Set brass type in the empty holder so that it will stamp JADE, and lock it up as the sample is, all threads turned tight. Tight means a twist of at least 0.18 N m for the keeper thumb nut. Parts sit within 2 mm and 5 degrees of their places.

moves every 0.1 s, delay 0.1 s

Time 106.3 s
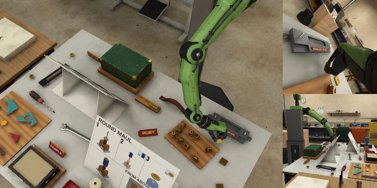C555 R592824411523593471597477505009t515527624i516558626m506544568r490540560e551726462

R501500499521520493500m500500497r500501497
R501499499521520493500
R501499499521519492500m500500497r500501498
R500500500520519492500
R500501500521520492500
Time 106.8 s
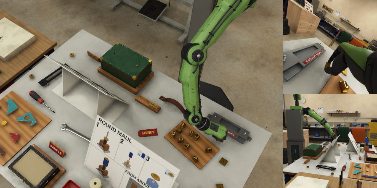C555 R593824411531595499587471460009t515527624i516558626m506544565r490542556e553729463

R500501500521520492500m500501499r500501500
R499501499520519493500
R500500499520519492500
R499500500521519492500
R499500500521519491500
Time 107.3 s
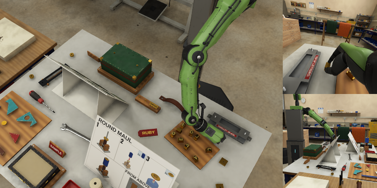C555 R593824412548585519562483423010t514527624i516558626m506545563r490543556e555733465

R499500500520518492500
R500506500512513495500t503515496
R499513501502508499500
R500514501498504501500
R501510500498502501500
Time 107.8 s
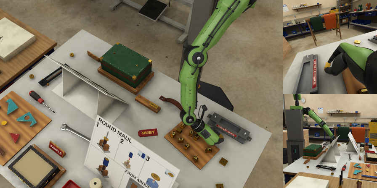C555 R593826412563573525537499407010t515527624i516559626m506545563r490543556e557737467

R500506500
R500503500499501500500
hold
hold
Rt500514496
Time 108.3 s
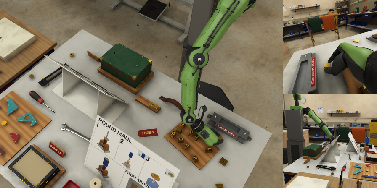C555 R594829412564574521535497406010t516527624i516558626m506545563r490543556e559740468

hold
hold
R500502500t500508499i501492498
R499502499t500501500i500499500
R499497499501499500500t500499500i500502500
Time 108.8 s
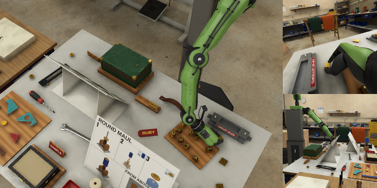C555 R594829412564574521535497406010t516527624i516558626m506545563r490543556e559740468

R500490499503497500500t500498500i500503500
R500483498504495499500t500497500i500504500
R498479498504495498500t500493500i499511500m500500502r500499502
R487482494t499495500i499511500m500500504r500498506
R477486490t499499500m500499504r500497507
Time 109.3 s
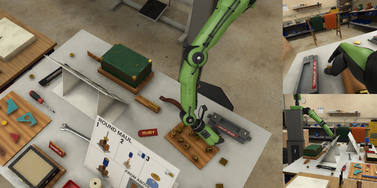C555 R593823412563572528539501408017t516522625i516564626m506545563r490543556e556734466

R482492492500500500500m500499507r500498506
Rm500500504r500499504
Rm500501504r500500503
Rm500500502
Rm500500502
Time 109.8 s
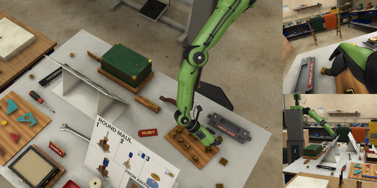C555 R587819409563572528540501408022t515521625i515573626m506544570r490540565e556733464

Rm500500502
Rm500500502
hold
hold
R512496495501499502500t499502500i500498500m500500501
R523493490501498505500
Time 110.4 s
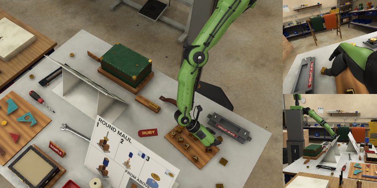C555 R587819409563572528540501408022t515521625i515573626m506544574r490540566e556733464

R528490488501497512500t500502500
R525490490500496518500
R517488495500494523500
R509489502501494525500
R507496507498496524500
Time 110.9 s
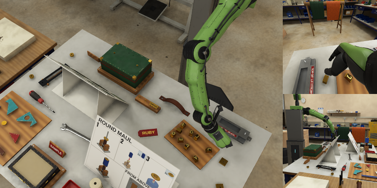C555 R598814405537587533544515411019t515523625i515571626m506544574r490540566e553715453

R508503509494499521500
R501510509490504517500
R492513509488508514500
R486515510485506513500
R486515509484502515500
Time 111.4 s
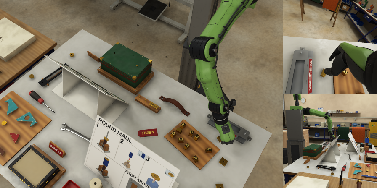C555 R596818409507598518533515407019t515523625i515571626m506544574r490540566e557703446

R490512509486498516500
R495509507490496515500
R499506505494495512500
R500503504497496508500
R500501503
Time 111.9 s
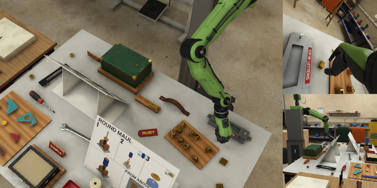C555 R592823412481598498536506407019t515523625i515571626m506544574r490540566e551717457

hold
R500500500500500500500
hold
hold
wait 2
R507503503499500501500
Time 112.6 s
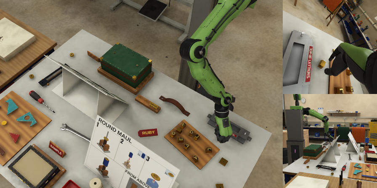C555 R592824412480598498536506407019t515523625i515571626m506544574r490540566e550717457

R512506505
R510509504499499501500
R504511501t500505500i500493500
R501510500
R500507500t500505500i500492500
